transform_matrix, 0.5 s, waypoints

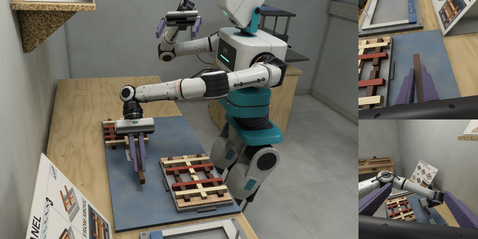R 395 86 435, 38 89 -23, 90 -42 -13, 128. L 574 414 66, -3 69 -72, 100 5 1, 15. Base. Camera 686 1284 706, -23 -86 -46, -97 23 6
right matrix: 0.209 0.901 0.381 0.395 0.162 -0.416 0.895 0.086 0.965 -0.125 -0.233 0.435; gripper: 0.128
left matrix: -0.042 0.999 -0.029 0.574 0.722 0.050 0.690 0.414 0.691 0.008 -0.723 0.066; gripper: 0.015
base: 0.000 0.000 0.000

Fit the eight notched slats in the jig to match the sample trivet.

right matrix: 0.209 0.901 0.381 0.395 0.162 -0.416 0.895 0.086 0.964 -0.125 -0.233 0.435
left matrix: 0.192 0.963 0.191 0.544 0.694 -0.271 0.668 0.425 0.694 0.005 -0.720 0.093; gripper: 0.000
base: 0.000 0.000 -0.001
